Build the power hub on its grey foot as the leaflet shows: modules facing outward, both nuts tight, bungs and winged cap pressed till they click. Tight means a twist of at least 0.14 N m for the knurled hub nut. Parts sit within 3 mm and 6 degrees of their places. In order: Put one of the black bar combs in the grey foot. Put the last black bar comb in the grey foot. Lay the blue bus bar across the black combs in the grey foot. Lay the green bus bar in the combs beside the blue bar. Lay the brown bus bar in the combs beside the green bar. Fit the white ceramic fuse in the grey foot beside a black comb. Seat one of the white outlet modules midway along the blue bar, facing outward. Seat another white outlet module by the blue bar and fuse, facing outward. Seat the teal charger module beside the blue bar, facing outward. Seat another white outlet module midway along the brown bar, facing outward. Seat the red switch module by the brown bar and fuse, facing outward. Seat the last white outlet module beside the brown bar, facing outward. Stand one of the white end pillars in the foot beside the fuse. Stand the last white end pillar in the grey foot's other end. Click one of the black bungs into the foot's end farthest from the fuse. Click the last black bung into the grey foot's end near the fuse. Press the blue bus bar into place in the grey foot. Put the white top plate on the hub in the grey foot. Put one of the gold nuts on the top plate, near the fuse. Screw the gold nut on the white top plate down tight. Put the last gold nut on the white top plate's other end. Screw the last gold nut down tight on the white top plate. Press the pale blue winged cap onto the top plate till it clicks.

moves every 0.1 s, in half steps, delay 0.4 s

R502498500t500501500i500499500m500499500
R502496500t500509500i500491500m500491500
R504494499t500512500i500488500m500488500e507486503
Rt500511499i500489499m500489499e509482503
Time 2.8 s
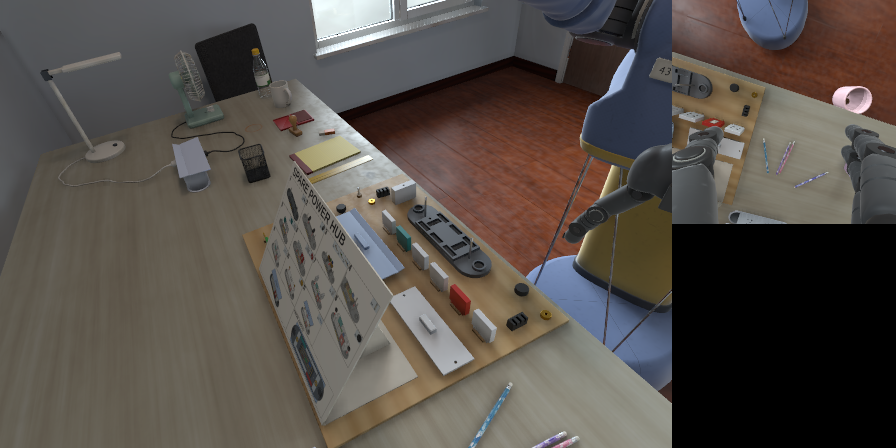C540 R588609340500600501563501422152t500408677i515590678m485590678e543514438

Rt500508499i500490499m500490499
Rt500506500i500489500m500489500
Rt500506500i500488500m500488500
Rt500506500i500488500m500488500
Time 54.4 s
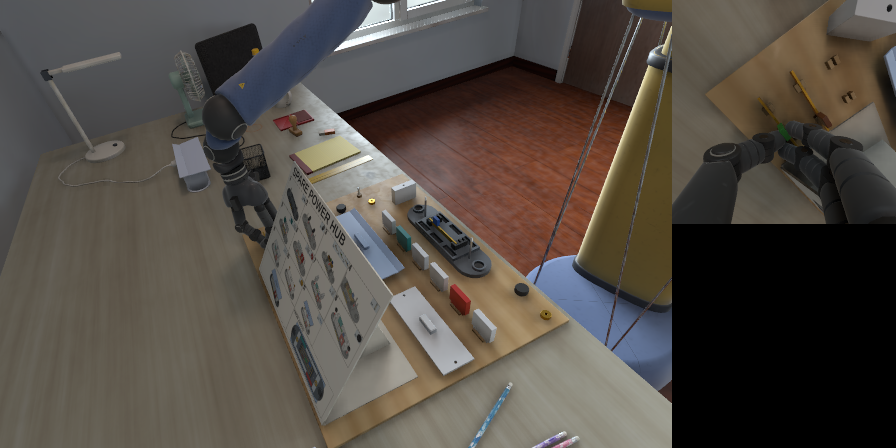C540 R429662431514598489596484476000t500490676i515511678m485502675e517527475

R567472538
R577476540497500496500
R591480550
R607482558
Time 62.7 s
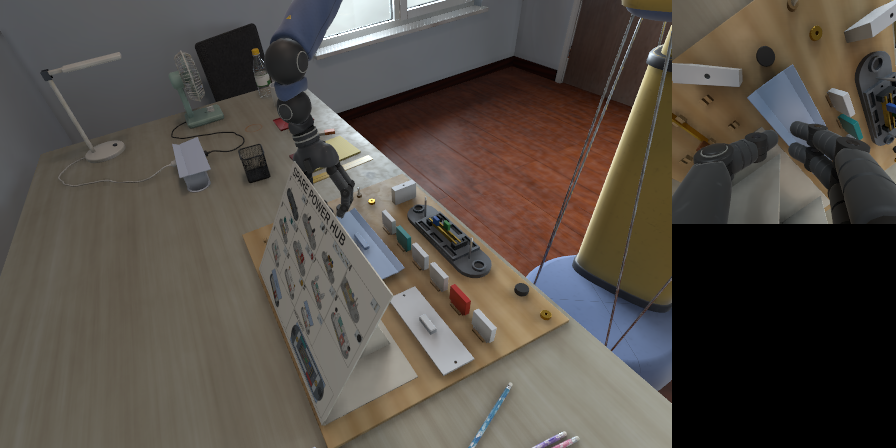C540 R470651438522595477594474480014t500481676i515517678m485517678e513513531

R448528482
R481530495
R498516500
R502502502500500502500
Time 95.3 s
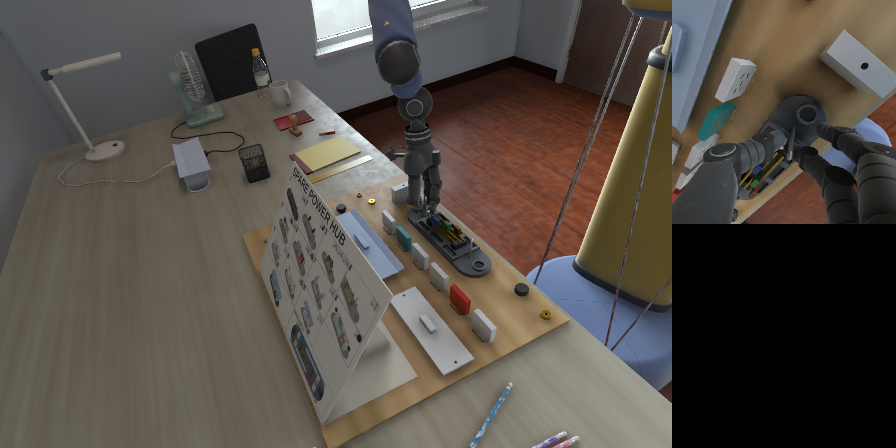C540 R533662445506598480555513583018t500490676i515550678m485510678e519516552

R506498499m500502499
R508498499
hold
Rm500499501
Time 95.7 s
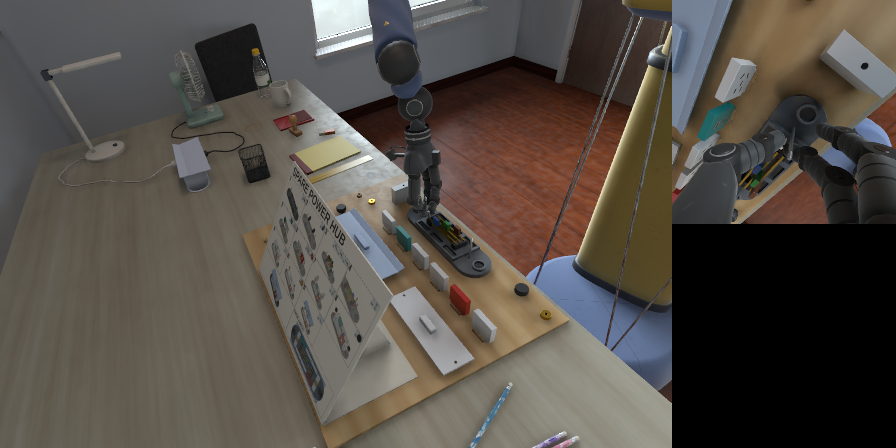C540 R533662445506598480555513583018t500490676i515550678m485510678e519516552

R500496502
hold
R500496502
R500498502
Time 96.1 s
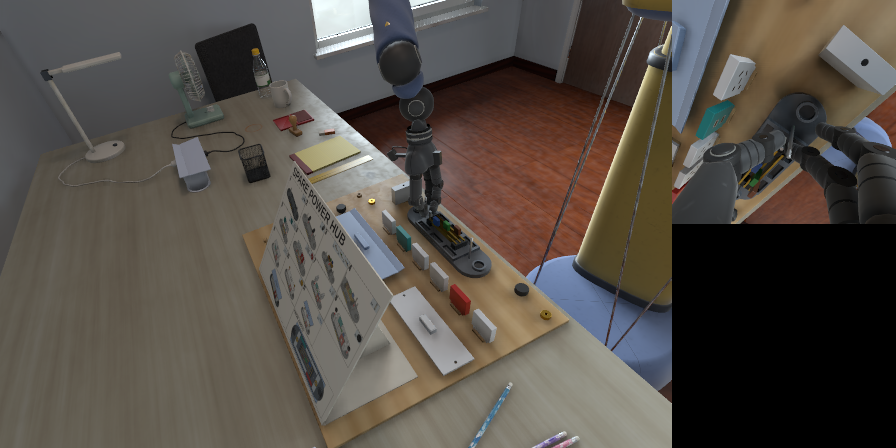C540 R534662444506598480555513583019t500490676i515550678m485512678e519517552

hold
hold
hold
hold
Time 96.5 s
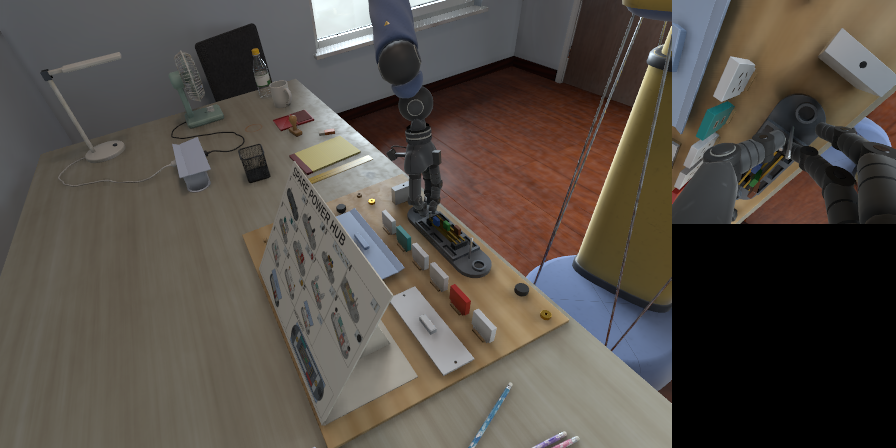C540 R534662445506598480555513583018t500490676i515550678m485511678e519516552

hold
R504482499
R504466499
R502456500e499478508
R502456502e499476508
R502460500
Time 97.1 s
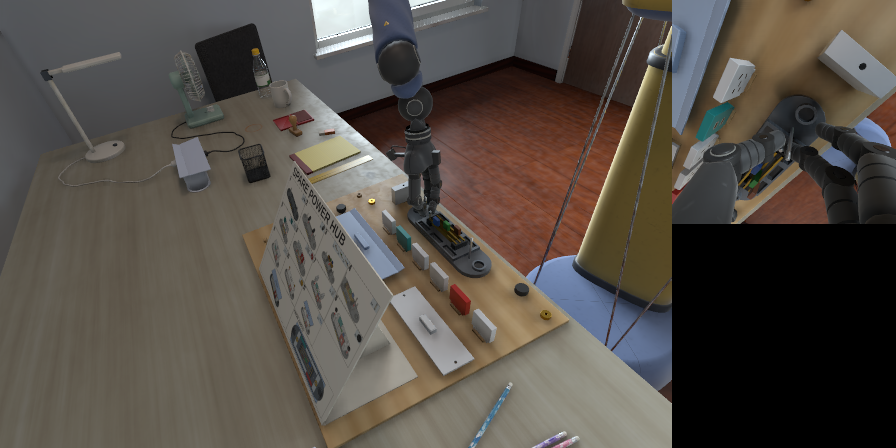C540 R534661445506598480555513583018t500490676i515550678m485510678e519516553

R502466500
R502478500
hold
hold
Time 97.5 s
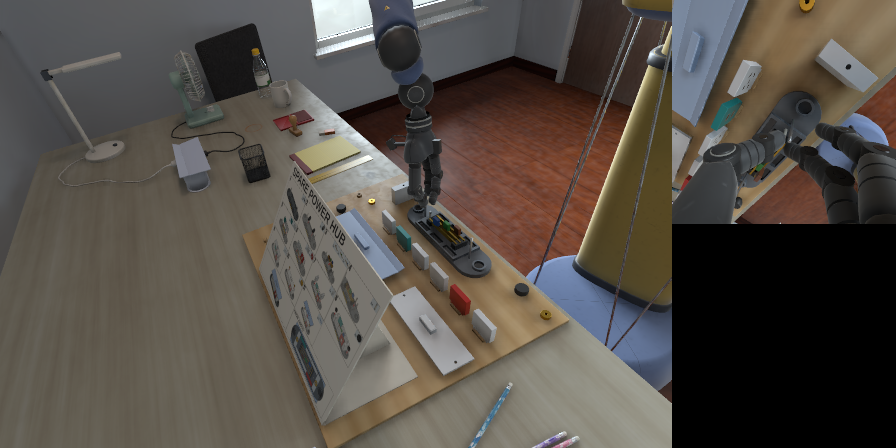C540 R534653445506598480555514583018t500490676i515550678m485510678e519511555

hold
R487484496506510501500t500487501i500471500m500511500
R468472491512524500500
R438470482520540499500
R415478475526554498500
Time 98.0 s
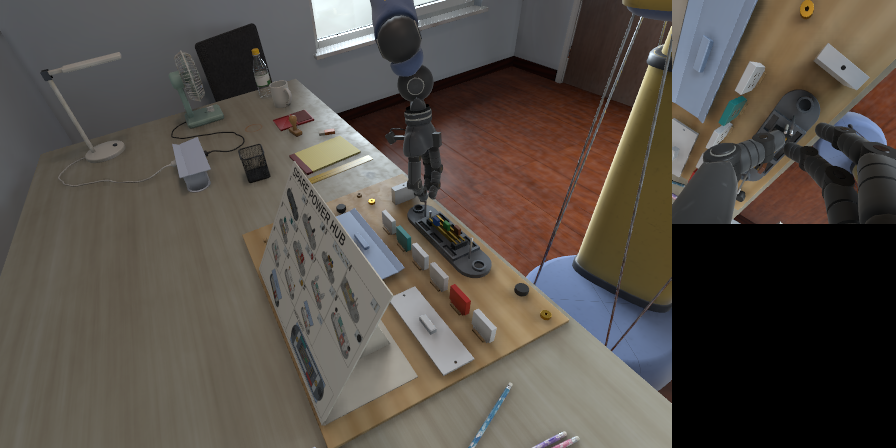C540 R533650445506598480555513583018t500490676i515550678m485510678e519510556

R408500472530560495500e471500397
R417524477527556494500e477514394
R449536486519538495500e488524423
R481538495510520498500e495524454
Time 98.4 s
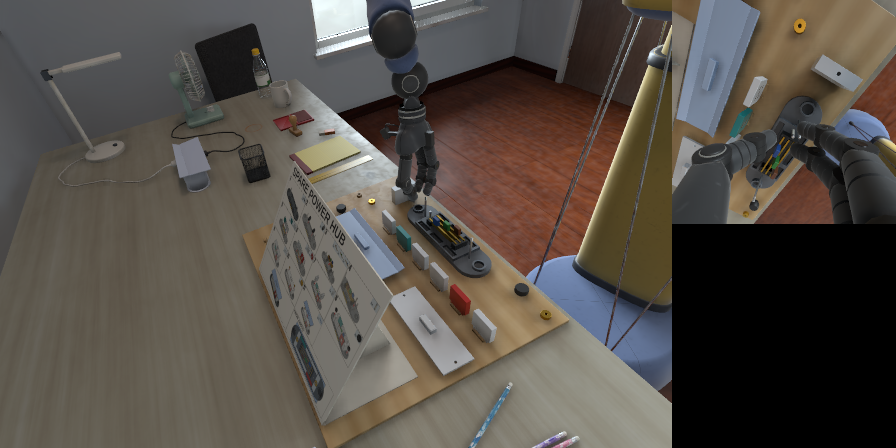C540 R524646443504599488570506571022t500478677i515523678m485521678e516509546

R500522500
R504506499
hold
hold
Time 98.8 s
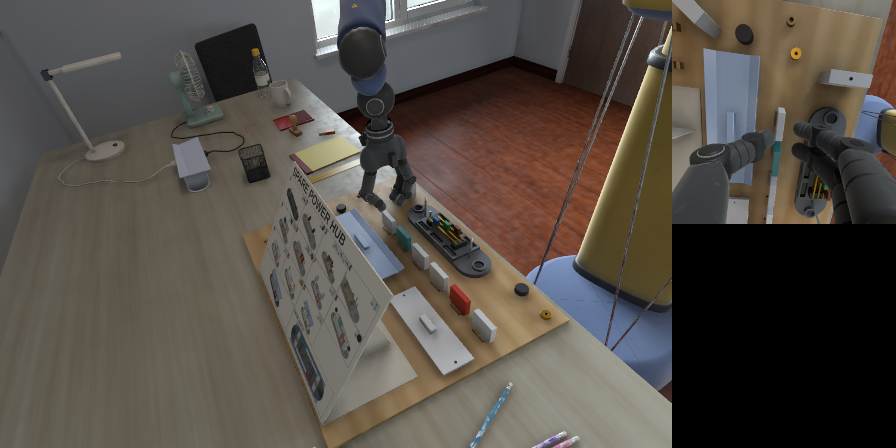C540 R510652440507600503590492543022t500477677i515521678m485521678e513512531

hold
hold
hold
R504510501
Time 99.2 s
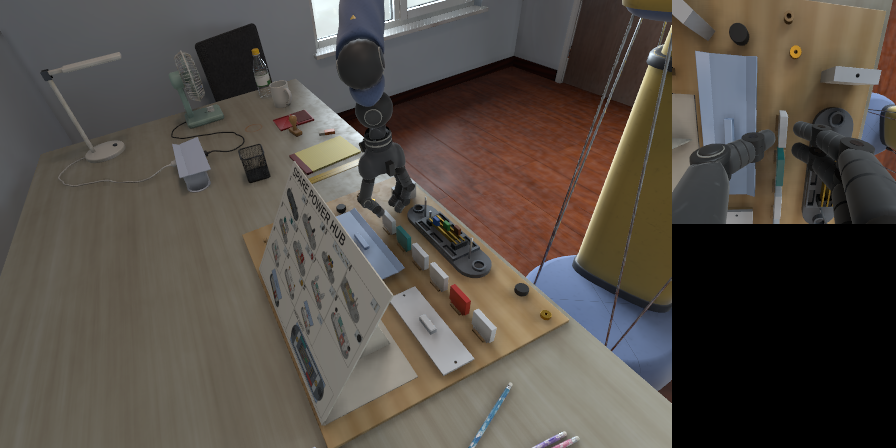C540 R510654440507600503590493542022t500477677i515521678m485521678e512512530

R504524501
R502530502502500500500
R500526500
R502514500
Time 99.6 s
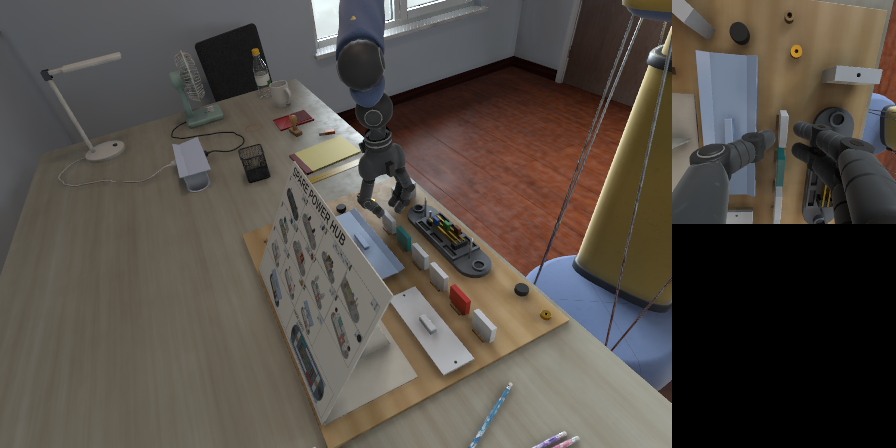C540 R509654440506600503590493542022t500477677i515521678m485521678e512513530

R504504499
hold
hold
hold
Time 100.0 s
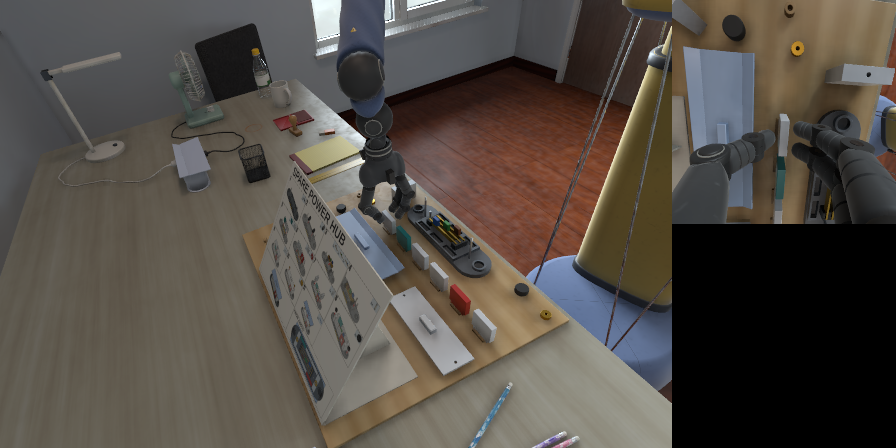C540 R509661440507600504590492542022t500477677i515521678m485521678e513516527

Rt500505500i500496500m500495500
Ri500495500m500494500
Rt500505500i500495500m500494500
Rt500505500i500495500m500494500
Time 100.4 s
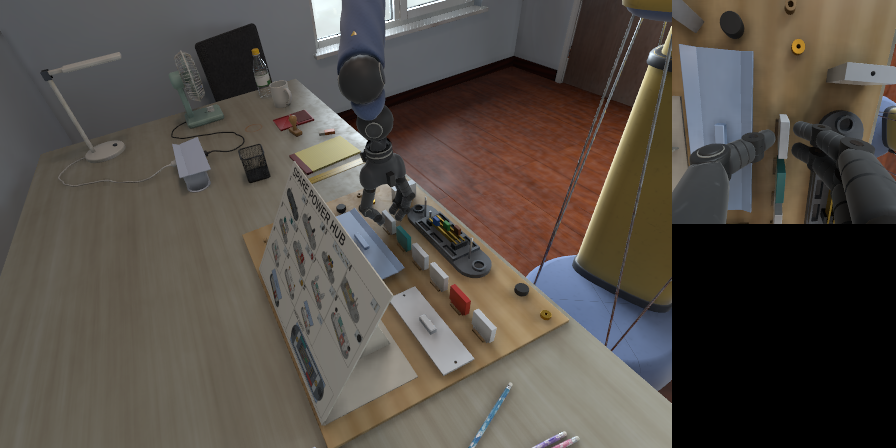C540 R510661440507600504590492542022t500477677i515521678m485521678e513516528

Rt500505500i500495500m500494500
Rt500501500i500498500m500499500
Rt500506497i500496498m500495497
Rt500511495i500492497m500491496
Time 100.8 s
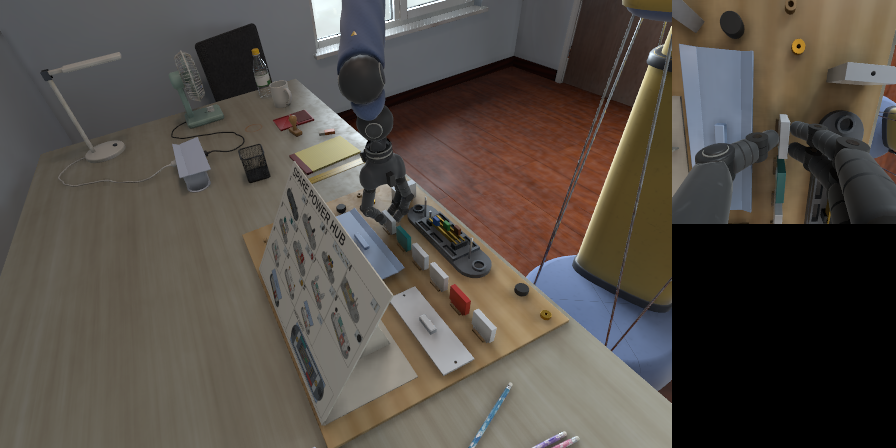C540 R510661440507600504590492542010t500483677i515516678m485515679e513516527

R502496500t500516493i500489495m500488495
R502484500500502500500t500515494
R504470499500510500500
R506458499498544502500
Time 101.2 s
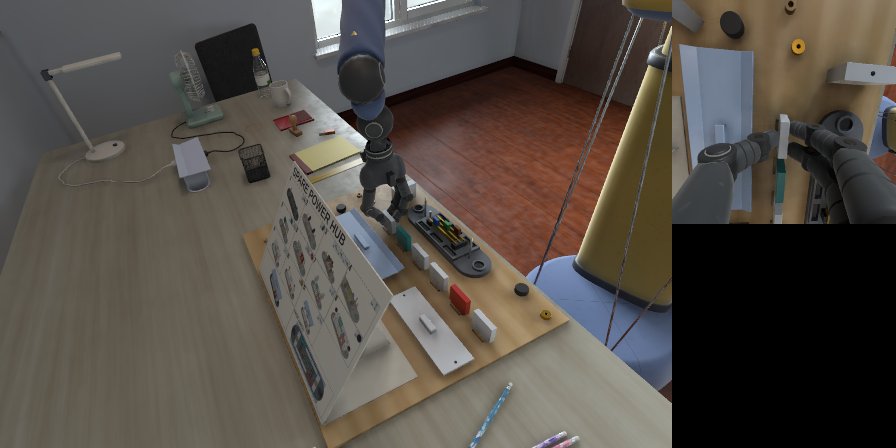C540 R510661440507600504590492542008t500484677i515515678m485514678e513516527

R508450497498578502500e505496534
R512452496500594502500e505496532
R517458491500596502500e506502523
R522466488500596502500e505506519
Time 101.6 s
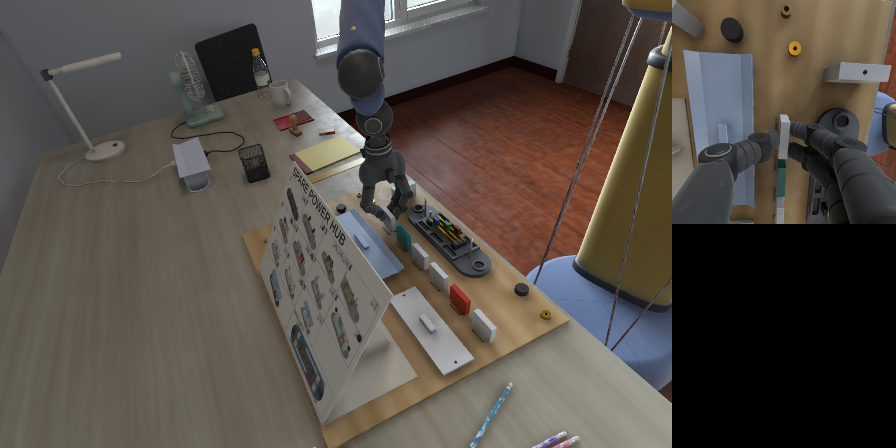C540 R510656440507600503595493530007t500485676i515514678m485513678e513515531

R528474483500594500500
R533480480500592500500
R534486482502590500500
R533492480502588502500e502520489
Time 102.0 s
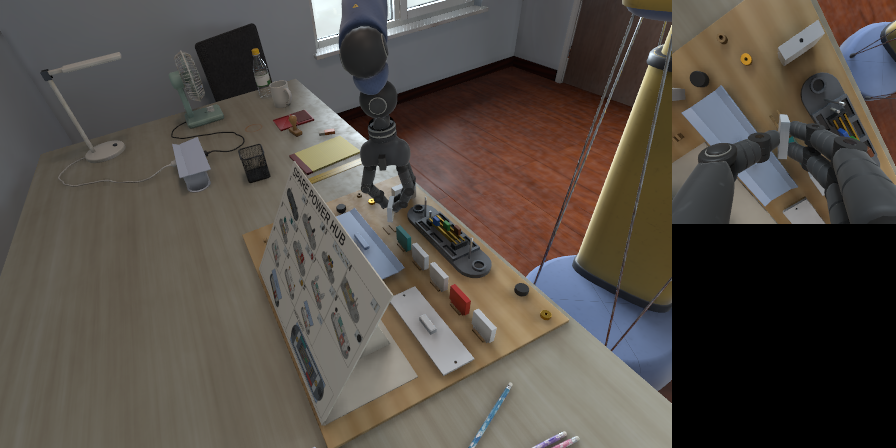C540 R513648438505600499593495463007t500485676i515514678m485513678e514514536

R535496480502588502500e500516490
R537500478500588500500e502520486
R535504480502588500500e502524486
R535504480502588500500e503528481
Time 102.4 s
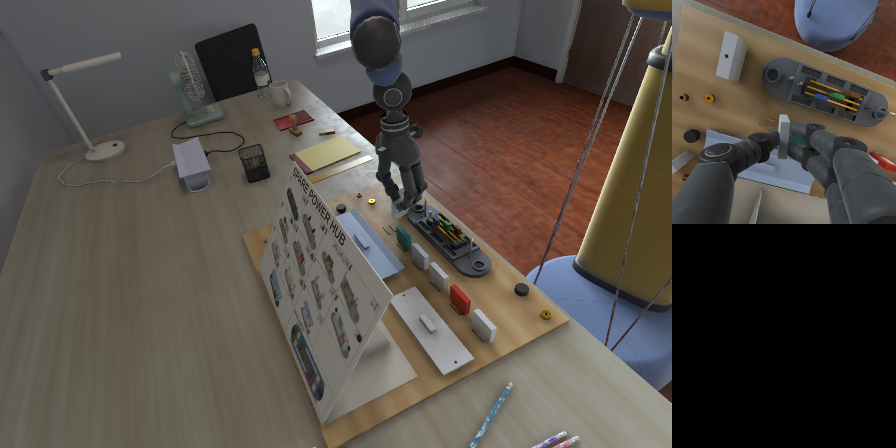C540 R519645434503600497551496414007t500485676i515514678m485513678e515518537

R535504480502590500500e503526479
R537506478502590500500e502526477
R535508480502590500500e502526477
R535510480502592500500e504530477
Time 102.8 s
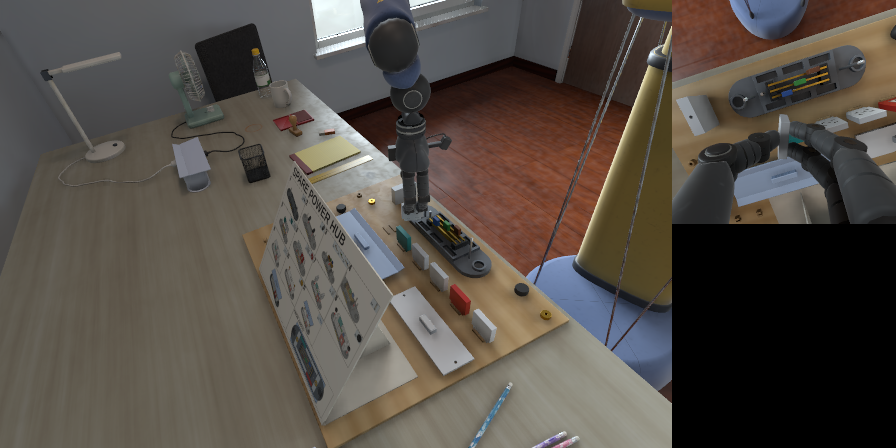C540 R526646430501600498490498401007t500485676i515514678m485513678e515522533

R531516481500586500500e507532479
R526528484500570500500
R521536491500550500500
R511522494500526500500
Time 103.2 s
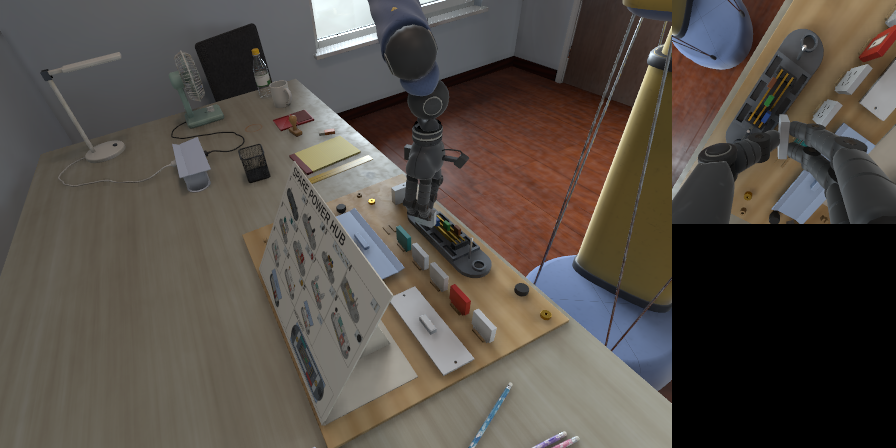C540 R532648426500600499432499427007t500485676i515514678m485513678e516528527

hold
hold
hold
hold
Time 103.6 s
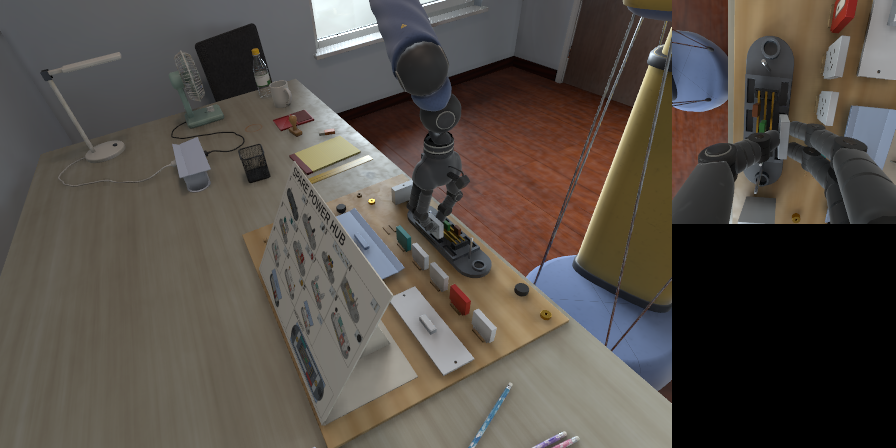C540 R536655424500600500409499458007t500485676i515514678m485513678e517534524

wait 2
R504502497
R506508497500498500500
R506510497
R504510499
hold
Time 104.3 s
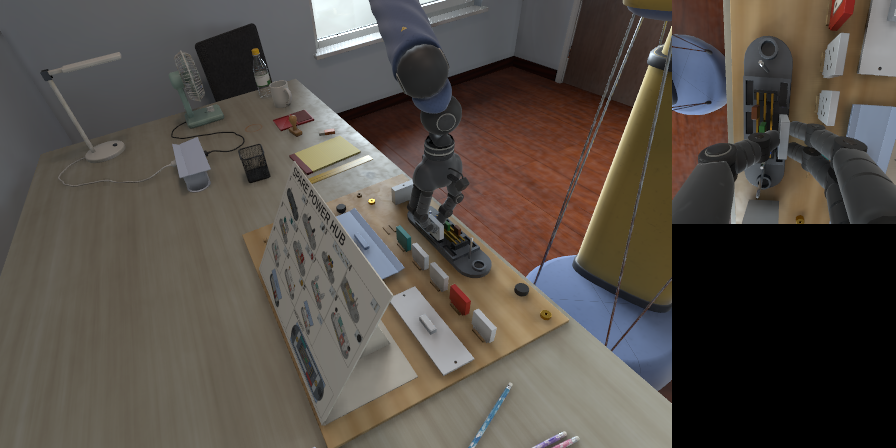C540 R536654423500600499409499458007t500485676i515514678m485513678e517534524

hold
hold
hold
hold
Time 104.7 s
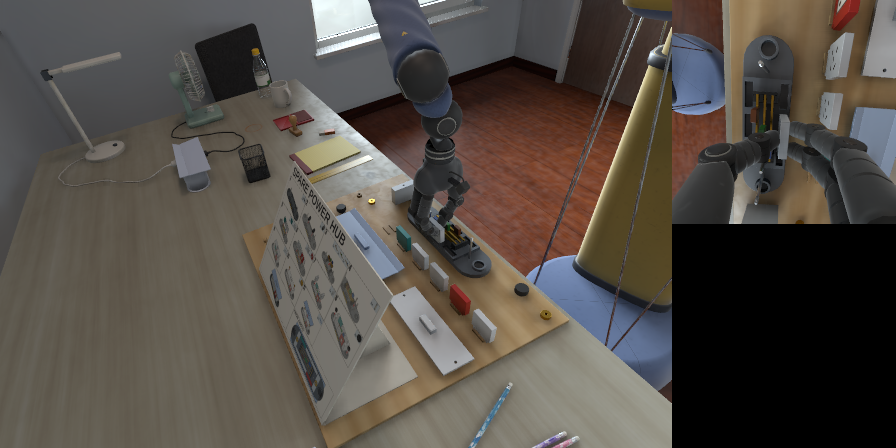C540 R537657423500600499410500457007t500485676i515514678m485514678e517535524

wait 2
Rt500501500i500505499m500505499
Rt500501500
Rt500500499i500505499m500505499
Rt500500499i500506500m500506500
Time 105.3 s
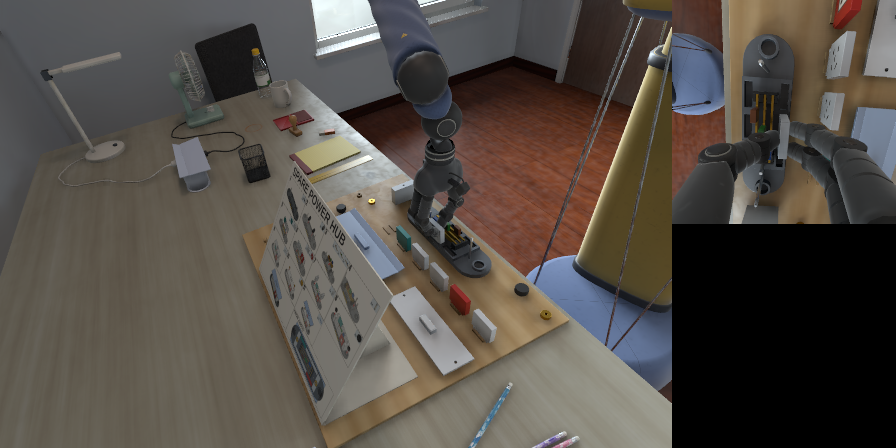C540 R537657423500600499410499457007t500485676i515514678m485514678e517535524

Rt500499500i500503501m500503501
Rt500500501i500500501m500500501
hold
Ri500498500m500498500
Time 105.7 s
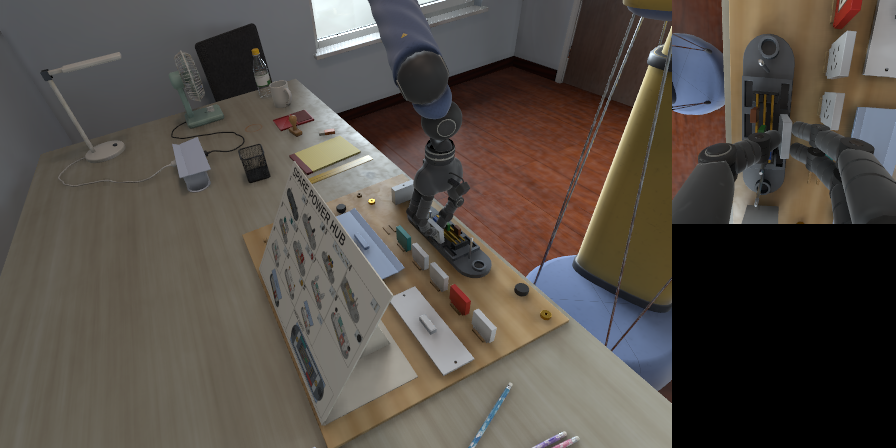C540 R537657423500600499410499457013t500485676i515520677m485520677e517535524

hold
hold
R504496499
R504492499
R506488501
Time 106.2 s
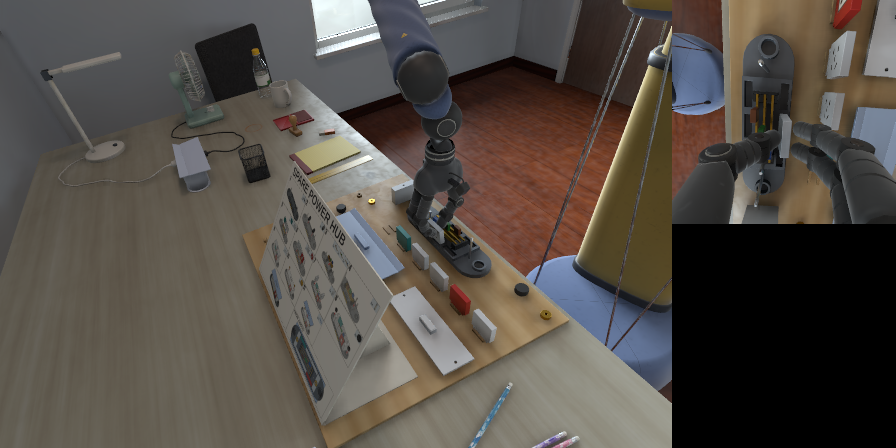C540 R537657423500600499410499457013t500485677i515520678m485520678e517535524

R507484503
R504480501500498500500
R502474498500490500500m500501500
R500472486500454500500e491478491
R500472474500418500500e488474478
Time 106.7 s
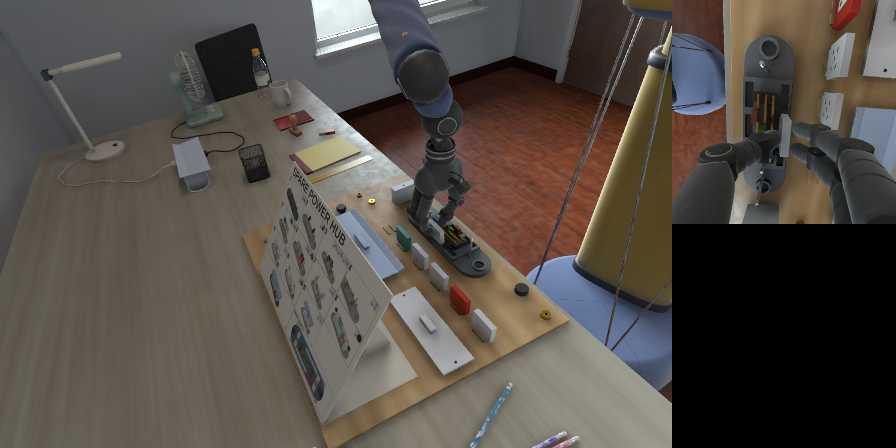C540 R537656423500600499410499457013t500485677i515520678m485520678e517535524

R498478464498400502500e489476469
R498484462498396502500e491480469
R496490462498398500500e493484469
R496492464498402500500e495486468
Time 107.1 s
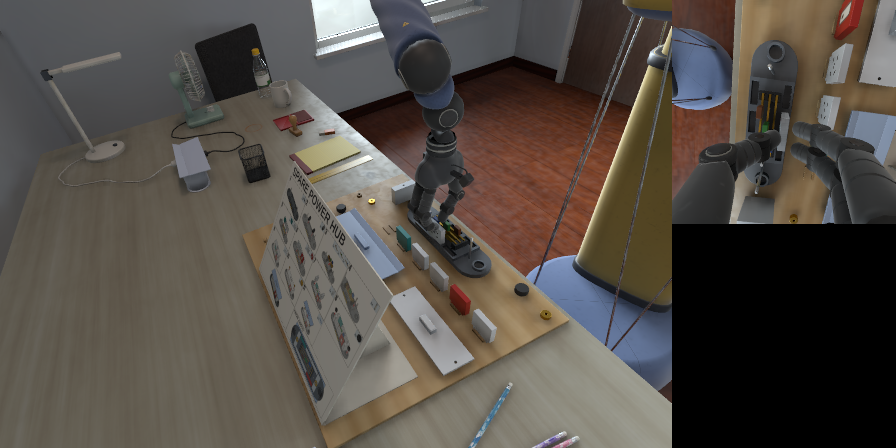C540 R537651422500600499421499438013t500485677i515520678m485520678e516531522

R496494464498402500500e495486466
R498496464498402500500e494484464
R498496464498402500500e494482462
R496494462498404500500e495484458
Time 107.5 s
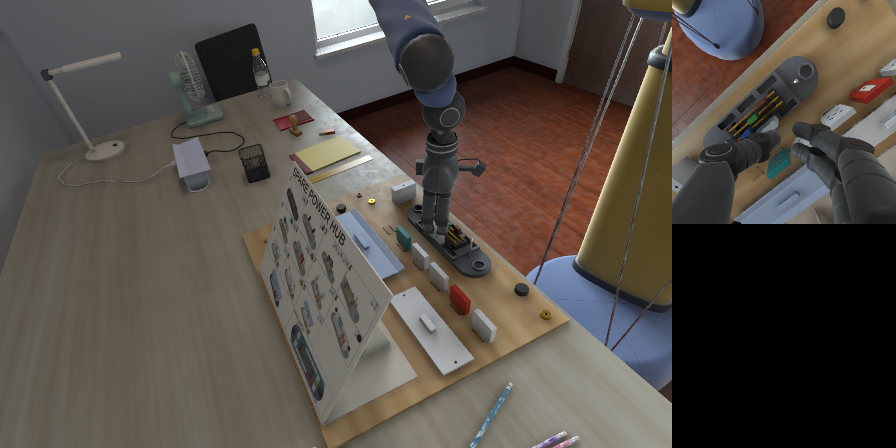C540 R536649414501600497483498401013t500485677i515520678m485521678e514527515

R498496464498402500500e495480456
R496496462498400498500
R498498462500400498500
R498498462500400498500
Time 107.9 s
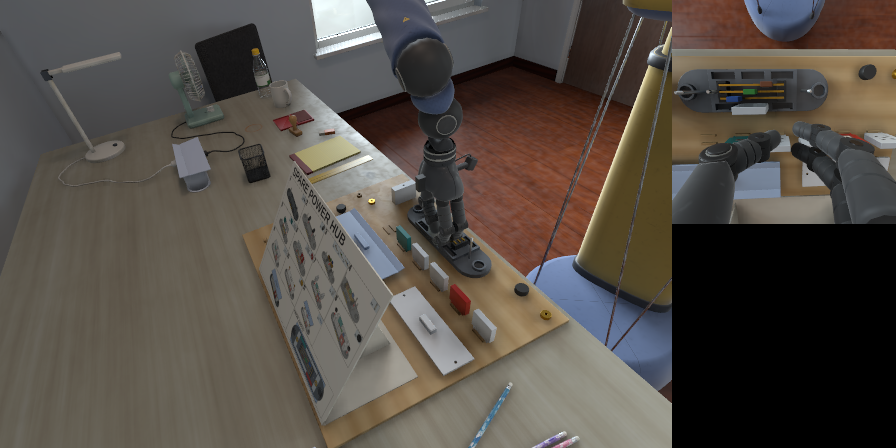C540 R535648406503600497551496414013t500485677i515520678m485521678e513523506

R498502462498398498500e502480435
R498504462498400498500e503478433
R499516468500416500500e506488438
R500530478500438500500e508502450
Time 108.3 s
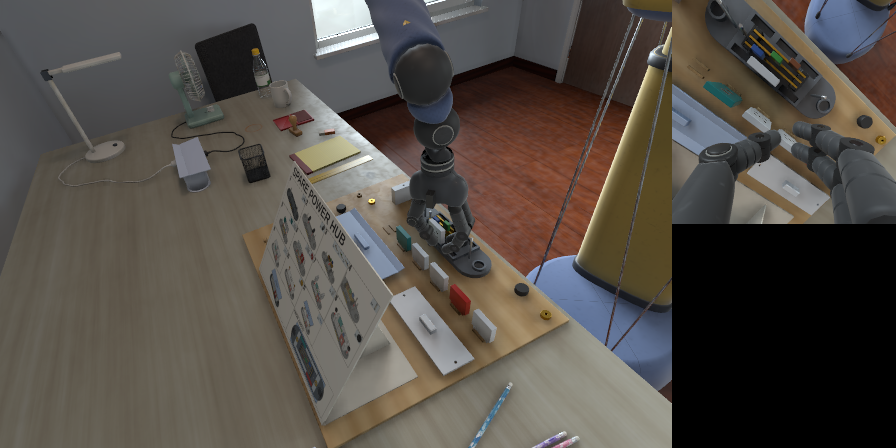C540 R533649399506600500595494469013t500485677i515520678m485521678e512519495

R502526489500464500500e506506473
Re503504491
R502498500
hold
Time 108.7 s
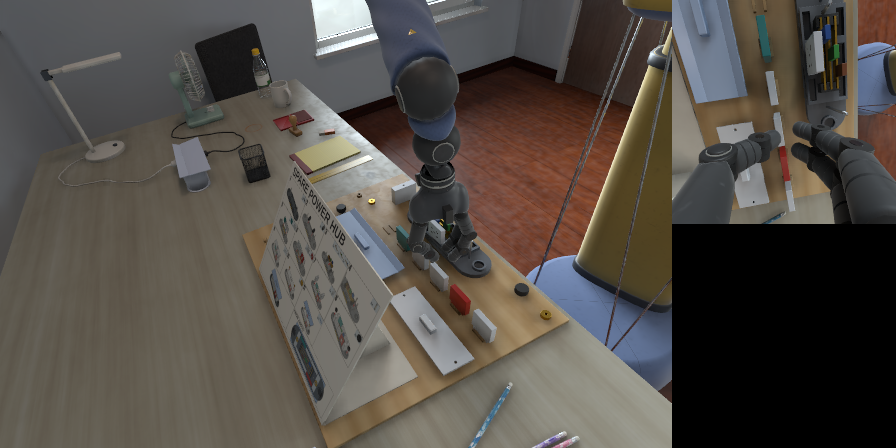C540 R533652392507600503594492533013t500485677i515520678m485521678e513516483

hold
hold
hold
hold
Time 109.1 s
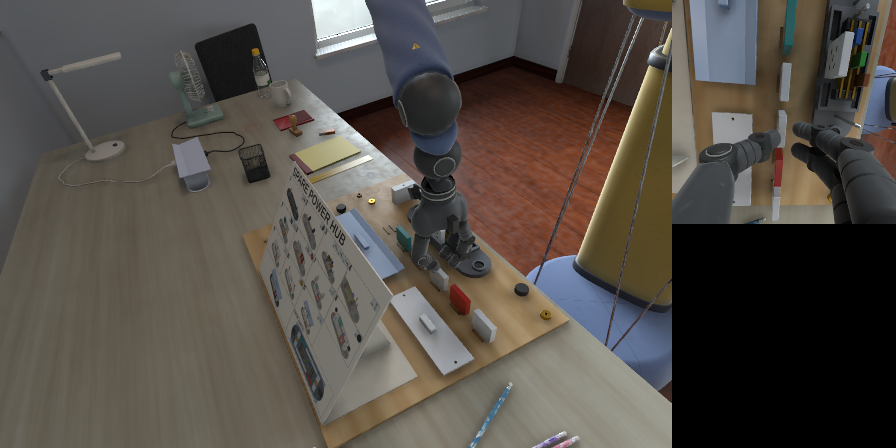C540 R532654391507600504590492543013t500485677i515520678m485521678e513516481

R502500500t500492500i500501501m500501500
R502504500
R502504502i500501500
R500506502
R500510500
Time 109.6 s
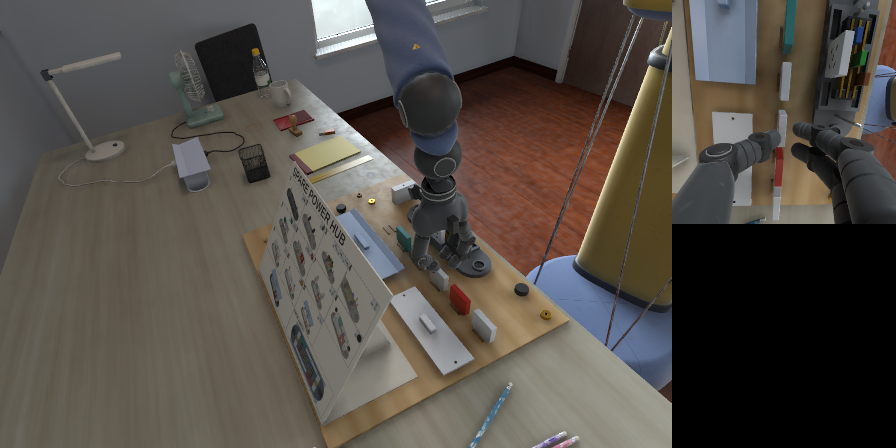C540 R532654391507600504590492543015t500483677i515521678m485521678e513516481

R502516500
R502520500498500502500
R502522500
R502514502
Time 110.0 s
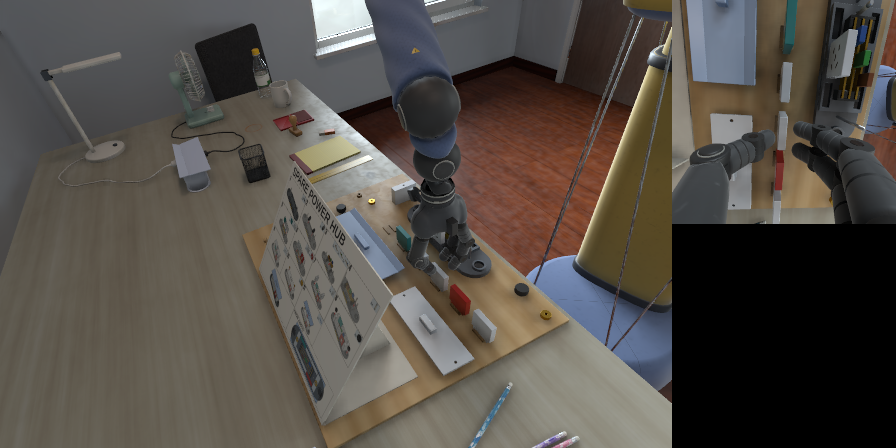C540 R532657391507600504590492543022t500477677i515521678m485521678e514517481

hold
hold
hold
hold
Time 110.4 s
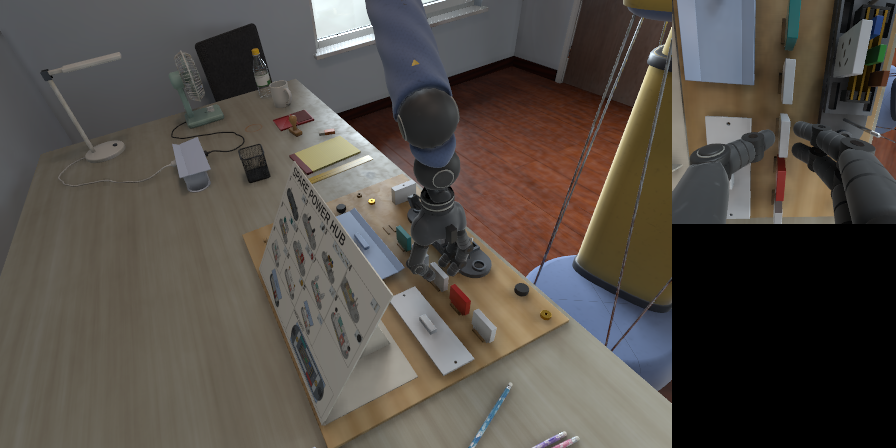C540 R532661391506600503590493543022t500477677i515521678m485522678e514520481

Rt500506500i500496500m500495500
hold
Rt500506500i500496500m500495500
Rt500506500i500495500m500494500
Rt500506500m500495500
Rt500501499i500499500m500499499
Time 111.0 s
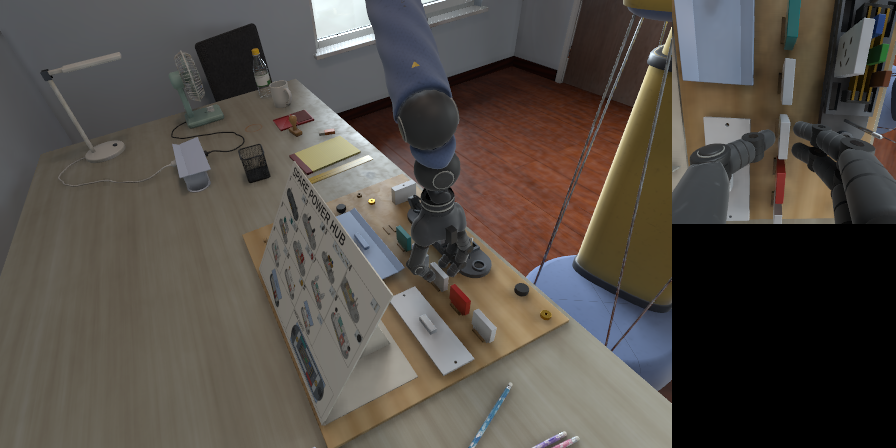C540 R532661391506600503590493543017t500480677i515520678m485519678e514520481

Rt500506497i500497498m500495498
Rt500511495i500492497m500491496
Rt500516493i500489495m500488495
Ri500489496
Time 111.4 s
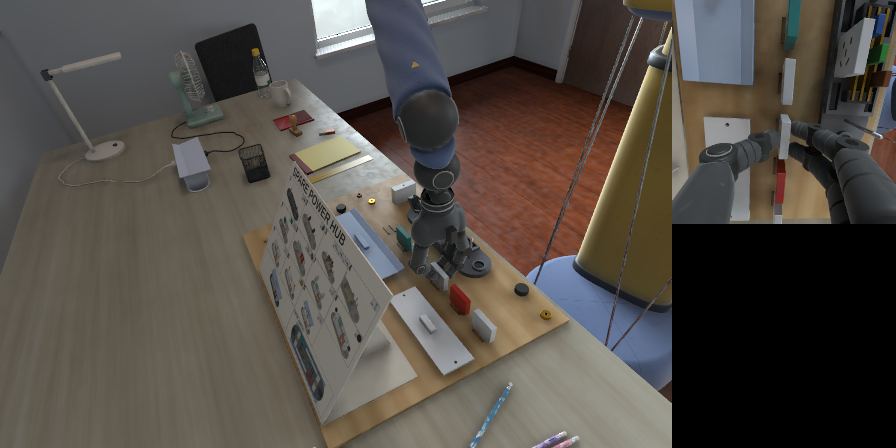C540 R532661391506600503590493543009t500484678i515516678m485515679e514520481

R504490499
R504478499500502500500t500514494
R509464509500518500500
R520456525500546500500
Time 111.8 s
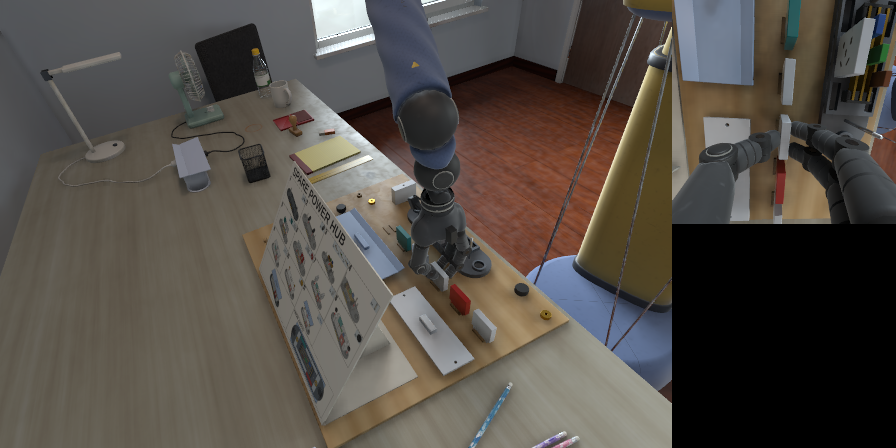C540 R532661391506600503590493543007t500486676i515515677m485514678e514520481

R529456540500572500500
R534462549500586498500e493508572
R537468553500590498500
R535470553500594498500
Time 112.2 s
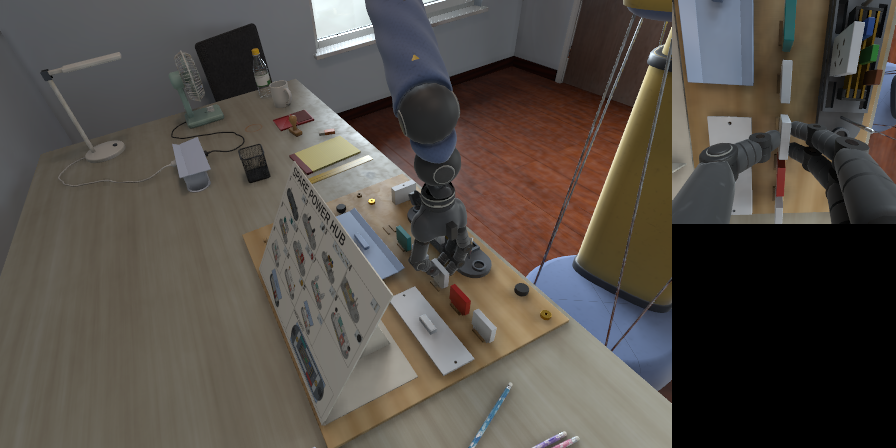C540 R533656392506600503594493534007t500486676i515515677m485514678e513518486

R531470556500596498500
R524470559502596498500e501504579
R514468563502596498500e503498579
R502466564500598500500e506496584
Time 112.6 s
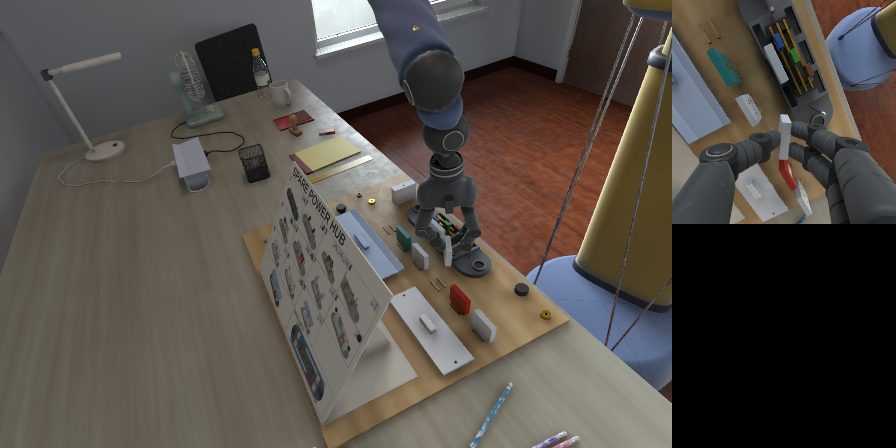C540 R540649402506600498596493474007t500486676i515515677m485514678e512520503

R490466566500602500500e508496588
R478466564500604498500e509490584
R467470562500606498500e510488577
R463482557500606500500e511492567
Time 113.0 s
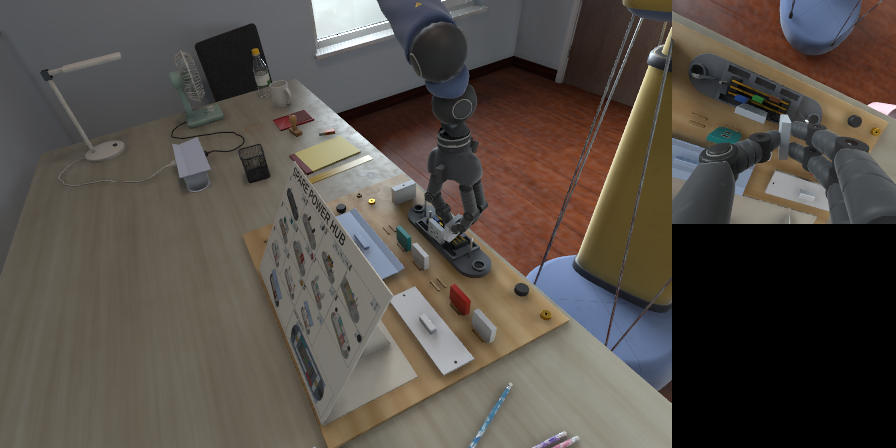C540 R543643415504600494557493418007t500486676i515515677m485514678e513520520

R464510552500608500500e513506555
R469538544500610500500e514524538
R480560528500608498500e512536514
R490570514500594500500
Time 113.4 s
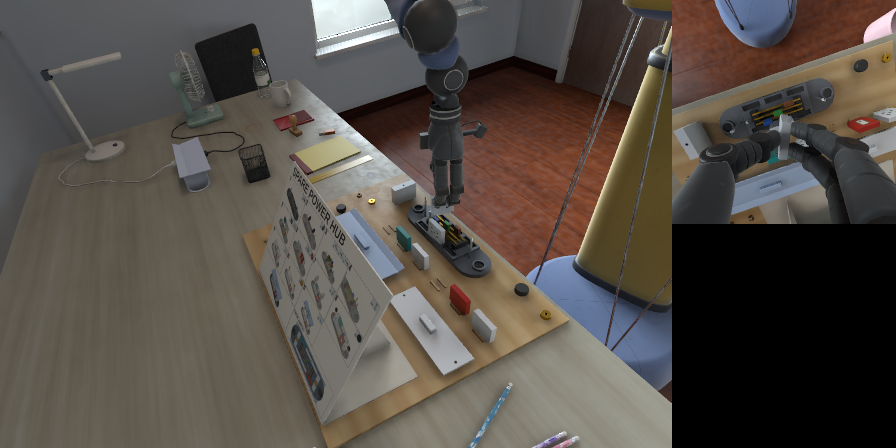C540 R538637428499600492486492401007t500486676i515515677m485514678e515518535

R499564504500562502500
R502548502500532502500
R504524501
hold
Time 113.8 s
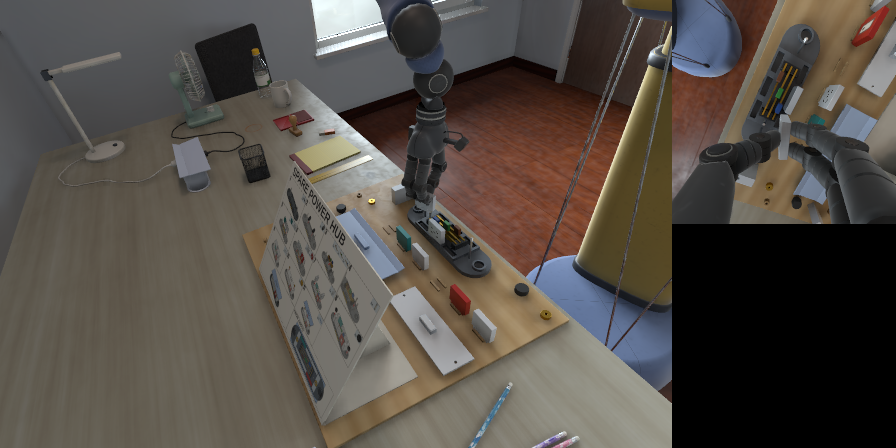C540 R531646436495600495421493440007t500486676i515515677m485514678e517525539

hold
R504496499500500500500
hold
hold
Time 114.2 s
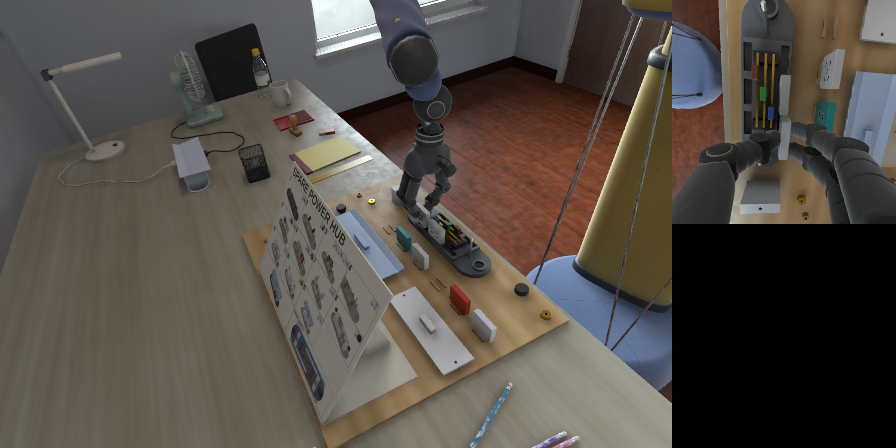C540 R531655436494600497409493458007t500486676i515515677m485514678e518529538

hold
R508502497498498500500
R509508494498496500500
R508512497500496500500
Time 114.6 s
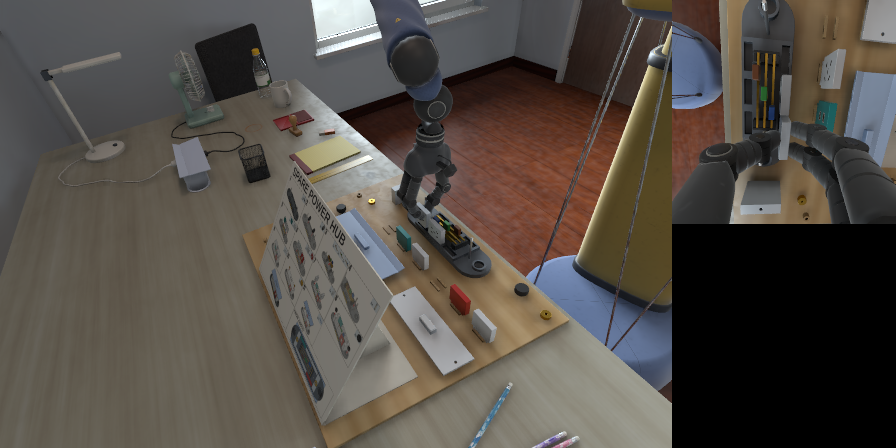C540 R531655436494600497409493458007t500486676i515515677m485514678e518529538

R504512497
hold
R502500500
hold
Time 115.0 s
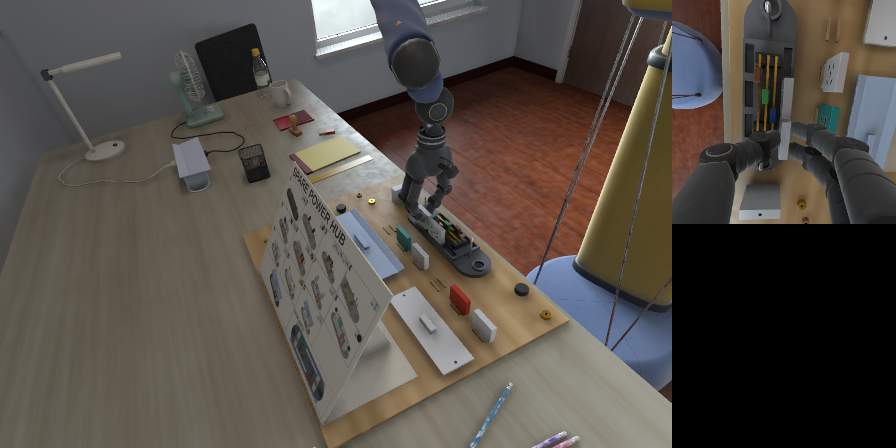C540 R532657435494600496410493456007t500486676i515515677m485514678e518530537

hold
hold
hold
hold
Rt500507497i500495498m500494498
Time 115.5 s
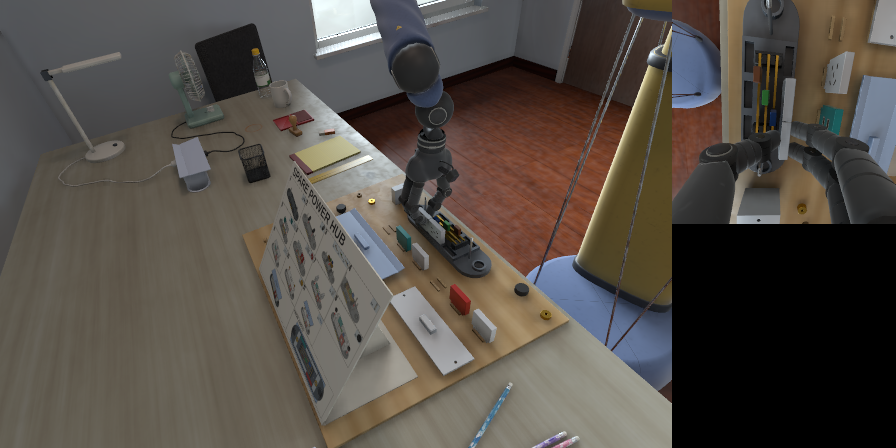C540 R532658435494600496410493456007t500486676i515515677m485514678e518531537

Rt500500501i500499500m500499500
Rt500499500i500501500m500502500
Rt500498500i500503500m500503500
Rt500497499i500504500m500504500
Rt500493500i500506500m500505500
Rt500494500i500503500
hold
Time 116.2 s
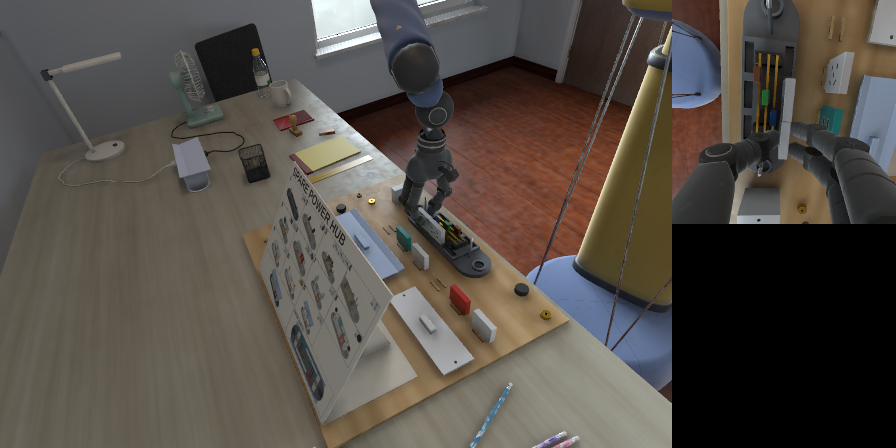C540 R532658435494600496410493456011t500483677i515517678m485517678e518531537

hold
hold
R504488499
R504472499
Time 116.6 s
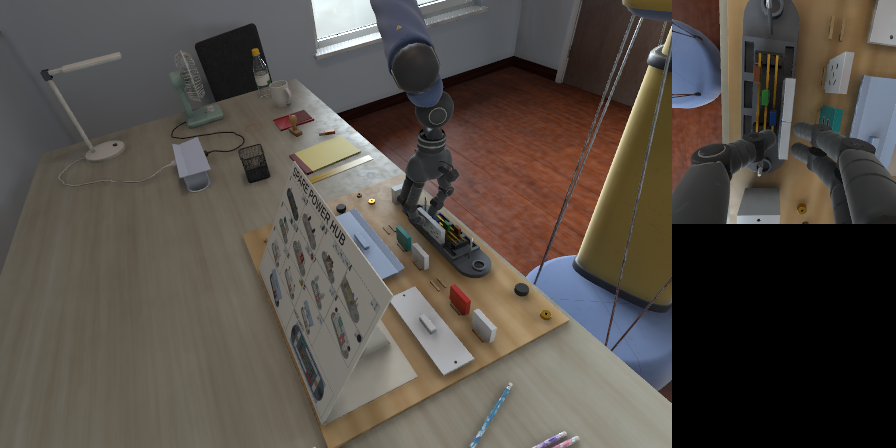C540 R532658435494600496410493456022t500477677i515522678m485521678e518531537

R492458491
R472454474e490476487
R450466455500502500500e487480468
R434484442500504500500e488492451
R441508449502504500500e492506453
